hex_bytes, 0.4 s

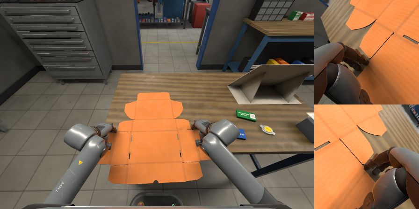R 217 571 288, 12 99 -5, -20 7 98, 91, tips 17 -7 124, 28 100 125, 6 101 125, -17 101 121. L -245 571 267, -11 99 -7, -13 -9 -99, 92, tips 17 8 123, 28 -100 125, 6 -101 124, -17 -101 121. Base. Head 0 49. Camera 1391, 0 75 66, 100 0 0

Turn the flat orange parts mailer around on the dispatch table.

80A82E7B17F88057F31018008008008008008008008008008008008007EE7C27A680D8158090E8800800800800800800800800800800800800800800800800800
